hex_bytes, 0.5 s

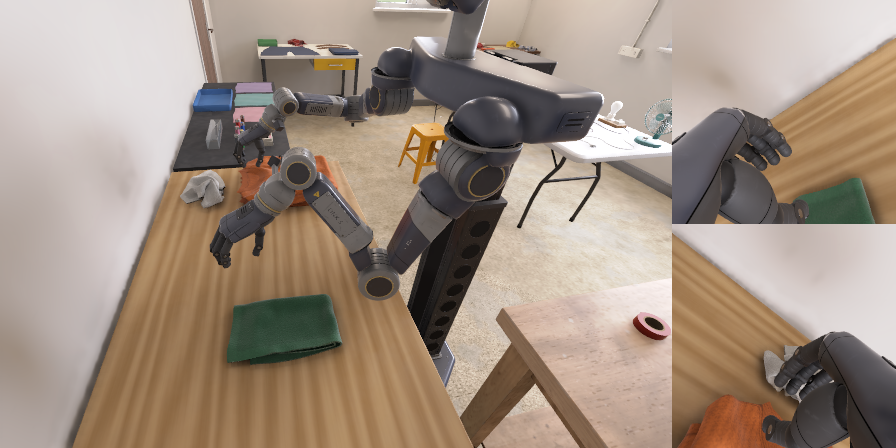R -271 524 979, -9 100 -2, -97 -9 -21, 30, tips 15 25 124, 21 69 125, 4 69 125, -12 70 122, -27 71 109. L -187 485 501, -8 100 -2, 95 8 30, 45, tips 15 -17 125, 21 -77 125, 4 -77 125, -12 -77 122, -28 -79 110. Base. Camera 1507, 2 62 78, 100 -4 0

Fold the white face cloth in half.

8158027FA7FE7F67FFB088008008008008008008008008008008008008008008007E97FE80580180A7FF8658008008008008008008008008008008008008008008008F85877FC
